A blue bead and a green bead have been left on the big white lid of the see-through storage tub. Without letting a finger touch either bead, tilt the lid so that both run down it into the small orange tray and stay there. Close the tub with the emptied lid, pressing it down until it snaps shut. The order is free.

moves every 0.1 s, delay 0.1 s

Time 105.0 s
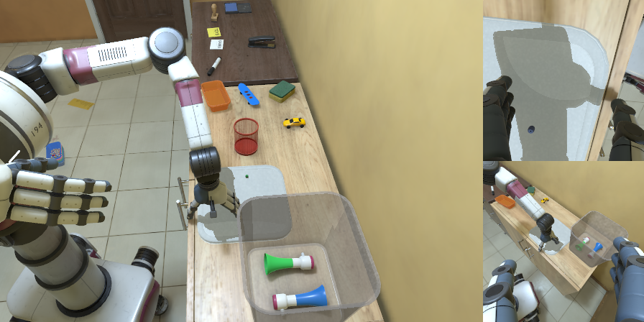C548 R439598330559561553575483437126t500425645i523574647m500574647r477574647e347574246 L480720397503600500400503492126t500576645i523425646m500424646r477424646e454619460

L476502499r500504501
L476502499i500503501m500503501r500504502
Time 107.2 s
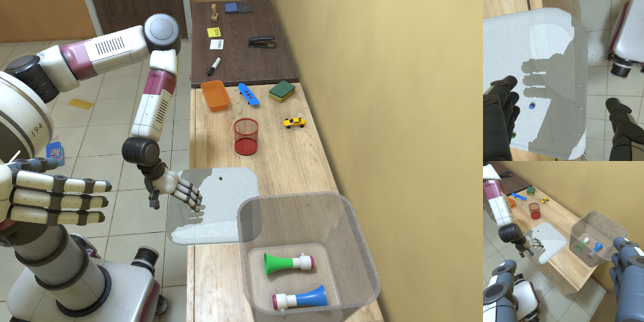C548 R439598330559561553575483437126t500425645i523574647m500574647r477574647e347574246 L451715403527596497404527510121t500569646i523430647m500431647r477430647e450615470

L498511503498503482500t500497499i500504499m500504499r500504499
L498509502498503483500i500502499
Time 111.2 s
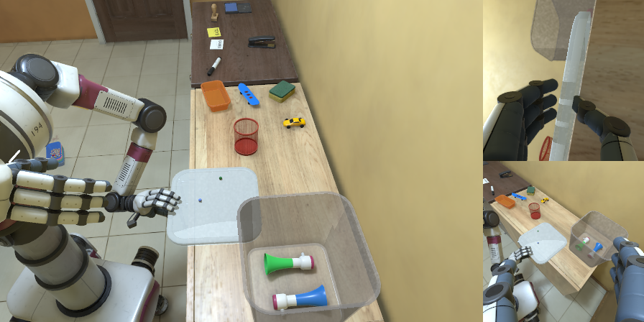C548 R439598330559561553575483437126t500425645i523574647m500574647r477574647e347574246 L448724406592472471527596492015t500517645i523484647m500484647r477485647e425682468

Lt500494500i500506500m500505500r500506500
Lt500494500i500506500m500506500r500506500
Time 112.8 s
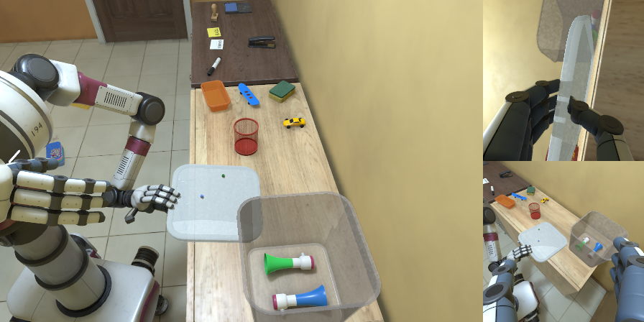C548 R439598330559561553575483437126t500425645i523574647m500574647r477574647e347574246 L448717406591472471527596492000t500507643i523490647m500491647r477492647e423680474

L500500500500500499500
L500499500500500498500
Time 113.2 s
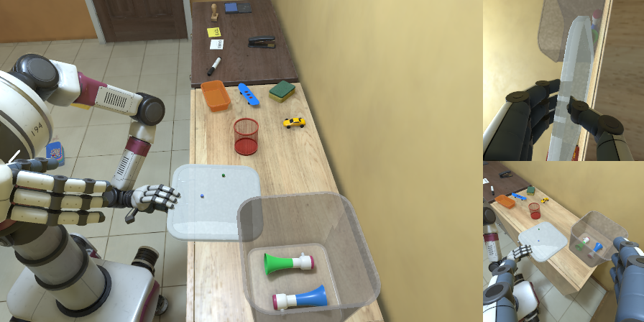C548 R439598330559561553575483437126t500425645i523574647m500574647r477574647e347574246 L448717406591471471528596492000t500507643i523490648m500491647r477492647e423680474

L499494502500500495500e493502505
L500493502500500493500e495502504
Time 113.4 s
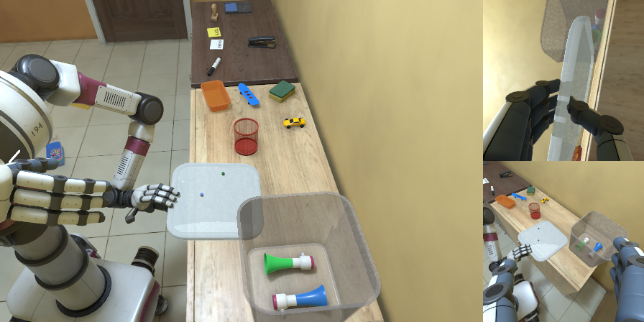C548 R439598330559561553575483437126t500425645i523574647m500574647r477574647e347574246 L448716406590468471531595492000t500507643i523490648m500491647r477492647e421680475

L500493502501500493500e495502504
L500494501501500495500t500475486i500522489m500519490r500520490e495501504
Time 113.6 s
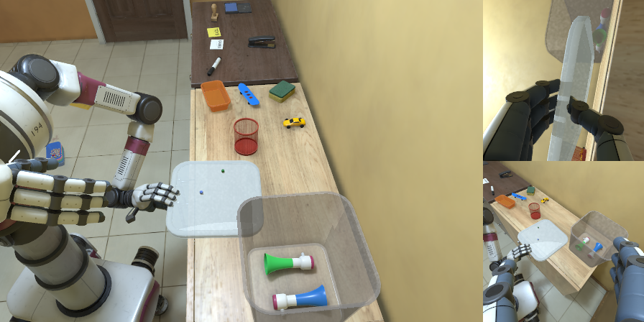C548 R439598330559561553575483437126t500425645i523574647m500574647r477574647e347574246 L448714407589464471535593492000t500507643i523490648m500491647r477492647e420681476

L500496501500500497500e495501503
L500498500500500498500
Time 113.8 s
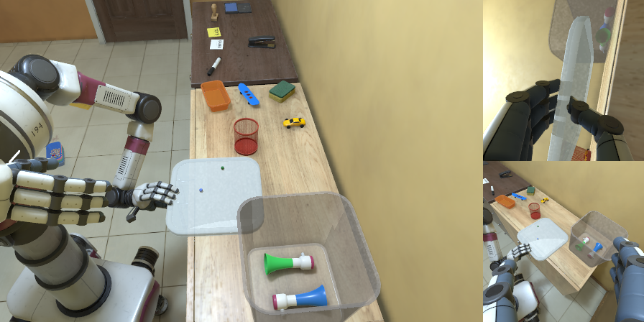C548 R439598330559561553575482437126t500425645i523574647m500574647r477574647e347574246 L448713407588462471538592492000t500508643i523491648m500491647r477492647e419681477

L500500500
hold
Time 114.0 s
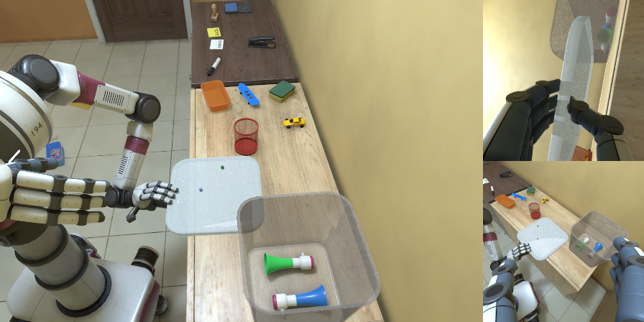C548 R439598330559561553575483437126t500425645i523574647m500574647r477574647e347574246 L448713407587461471539592492000t500508643i523491648m500491647r477492647e418681478

hold
L500495502e497499505
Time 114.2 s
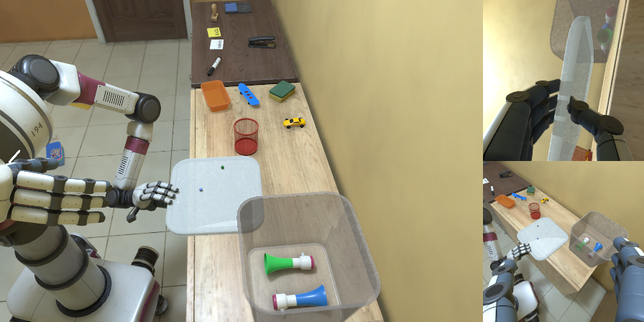C548 R439598330559561553575483437126t500425645i523574647m500574647r477574647e347574246 L448713407587461471539592492000t500508643i523491648m500491647r477492647e418681478

L500490504500499500500e495496510
L500484506e492493516
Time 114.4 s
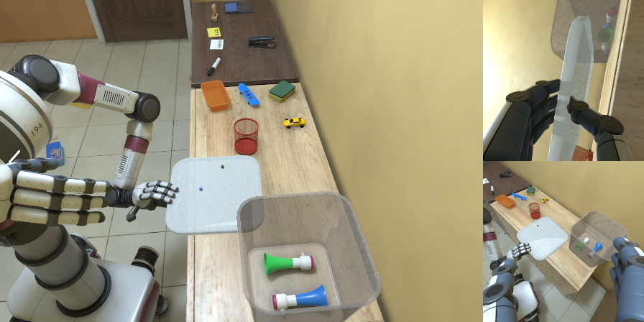C548 R439598330559561553575483437126t500425645i523574647m500574647r477574647e347574246 L448712407587461471539592492000t500508643i523491648m500491647r477492647e418681478

L500479508500499500500e489491520
L500474512500498501500e488487524
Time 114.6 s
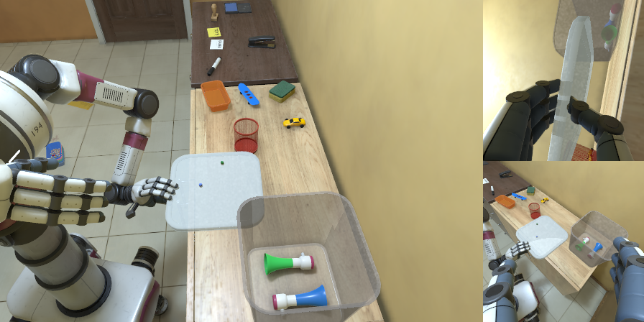C548 R439598330559561553575483437126t500425645i523574647m500574647r477574647e347574246 L448708409588461472538592493000t500508643i523491648m500491647r477492647e417679482

L500470515500497501500t500476487i500522488e492483523
L500472520500497500500e494481522
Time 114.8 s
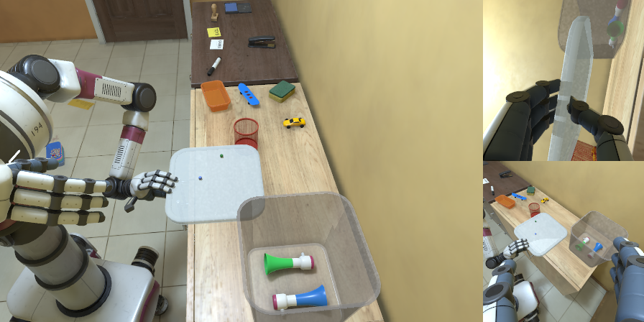C548 R439598330559561553575483437126t500425645i523574647m500574647r477574647e347574246 L448702411589463473537593493000t500508643i523491648m500491647r477492647e414677487

L500477524499496500500
L500484531499495500500
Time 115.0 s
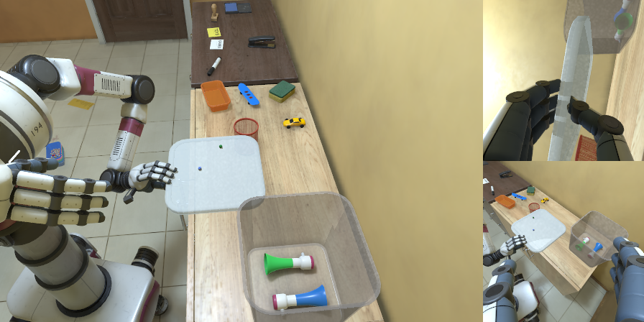C548 R439598330559561553575483437126t500425645i523574647m500574647r477574647e347574246 L449697416590463475537593494000t500508643i523491647m500491647r477492647e413673491

L501490536499493500500
L502495541498492500500
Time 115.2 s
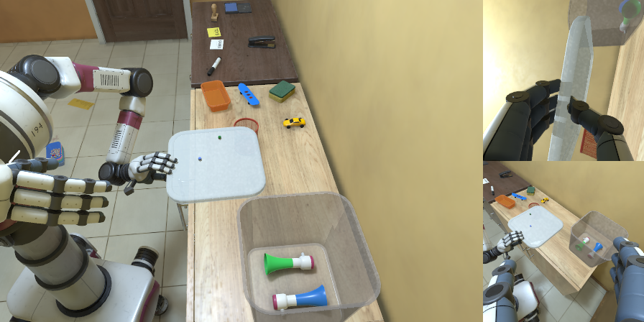C548 R439598330559561553575483437126t500425645i523574647m500574647r477574647e347574246 L449694423591464479536593495000t500508643i523491647m500491647r477492647e411668496

L502498543498492500500
L501499545498492500500
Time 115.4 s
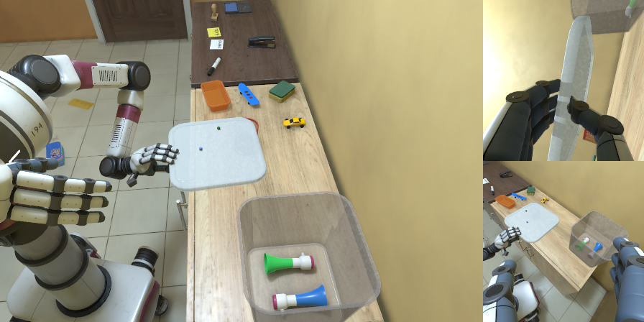C548 R439598330559561553575483437126t500425645i523574647m500574647r477574647e347574246 L449693432592464485536593496000t500508643i523491647m500491647r477492647e409665500

L501499545499492500500
L502499545499492500500e486482515
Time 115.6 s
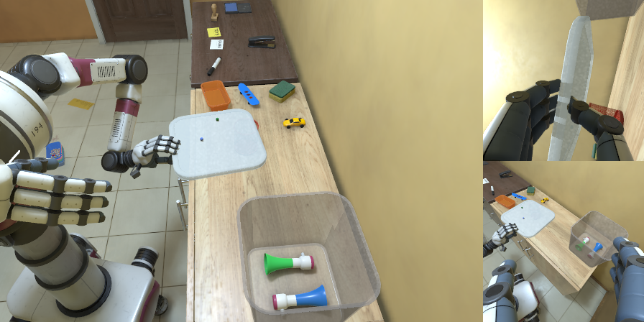C548 R439598330559561553575483437126t500425645i523574647m500574647r477574647e347574246 L449693439593464489536593496000t500508643i523491647m500491647r477492647e407660503

L503498545498492500500
L503499545498492500500t500477488i500523487m500520489
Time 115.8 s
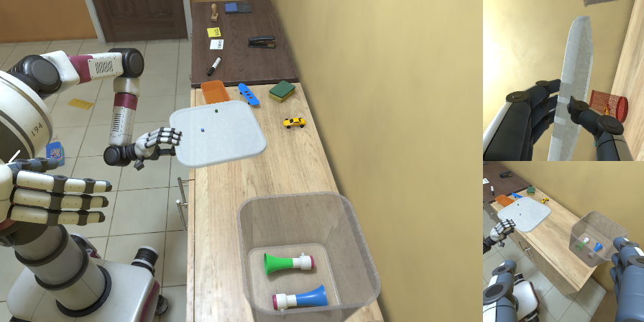C548 R439598330559561553575483437126t500425645i523574647m500574647r477574647e347574246 L450692451593464496536593498000t500508643i523491647m500491647r477492647e404656507

L503498544498492499500
L503499544499491500500
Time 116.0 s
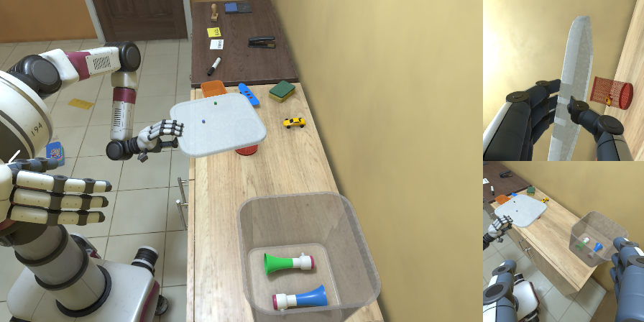C548 R439598330559561553575483437126t500425645i523574647m500574647r477574647e347574246 L451692461593464502536593499000t500508643i523491647m500491647r477492647e402652509

L503499543499492500500
L503499539498493500500
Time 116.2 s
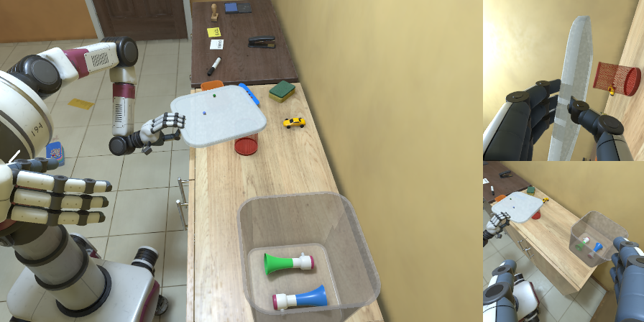C548 R439598330559561553575483437126t500425645i523574647m500574647r477574647e347574246 L451692470593465508536593500000t500508643i523491647m500491647r477492647e400649511

L502499533498494500500
L502499524499495500500
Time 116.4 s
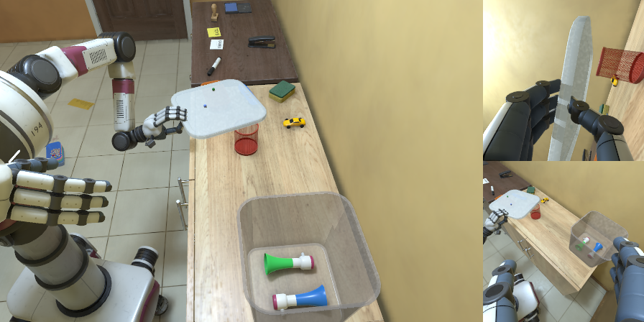C548 R439598330559561553575483437126t500425645i523574647m500574647r477574647e347574246 L452692476593465511536593500000t500508643i523491647m500491647r477492647e399645513

L501499516500497500500
L501499508500498500500
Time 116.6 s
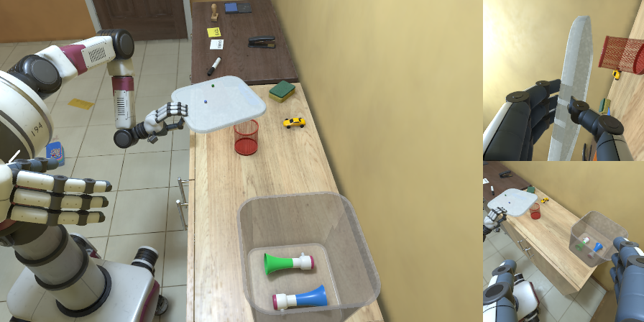C548 R439598330559561553575483437126t500425645i523574647m500574647r477574647e347574246 L453691483592465515535593501000t500508643i523491647m500491647r477492647e398643514

hold
L500500500
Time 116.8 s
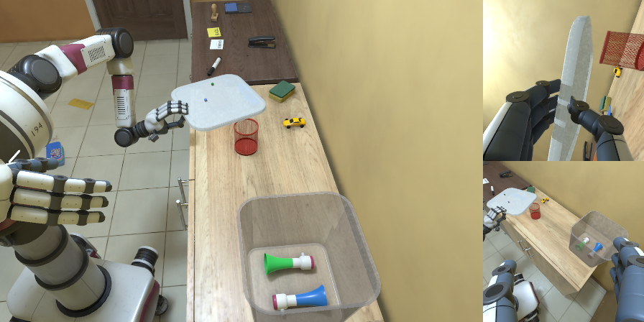C548 R439598330559561553575483437126t500425645i523574647m500574647r477574647e347574246 L453691484592465516535594501000t500508643i523491647m500491647r477492647e397642514

hold
hold
L500500500499500500500
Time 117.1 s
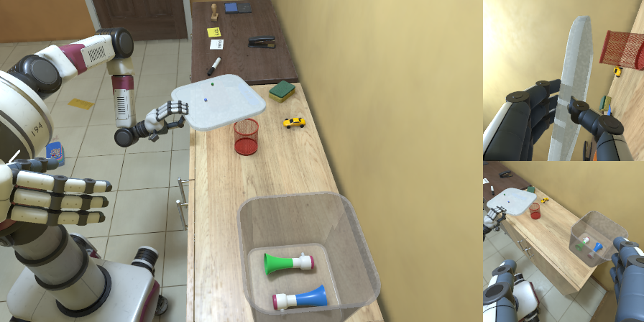C548 R439598330559561553575483437126t500425645i523574647m500574647r477574647e347574246 L453691484592465516535594501000t500508643i523491647m500491647r477492647e397642514

L500501500497500500500t500478489r500520489
L501502501494500500500
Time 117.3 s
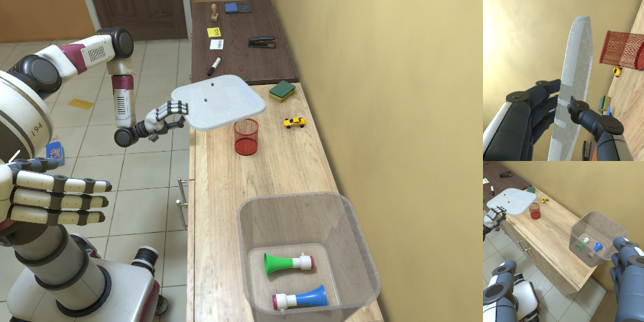C548 R439598330559561553575483437126t500425645i523574647m500574647r477574647e347574246 L453691484592465516535594500000t500508643i523491647m500491647r477492647e397642514

L501502502492499501500
L501500503491499501500
